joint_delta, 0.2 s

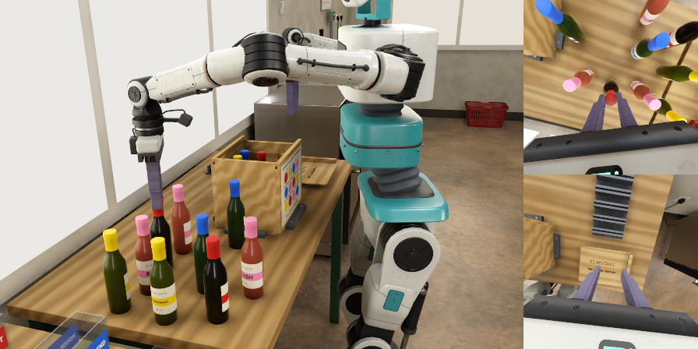R joints 122 107 -108 127 -89 106 37, 267 -453 242, 0 0 -100, -26 -97 0, 50. L joints 103 28 -121 62 -67 74 -143, 594 252 181, 0 -1 -100, -17 99 -1, 26. Torso joints 398. Base. Camera 284 1287 614, 6 -94 -34, -100 -5 -3

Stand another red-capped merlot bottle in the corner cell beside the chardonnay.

R500501500500500500499500 L508501502503501509501474 B500500500
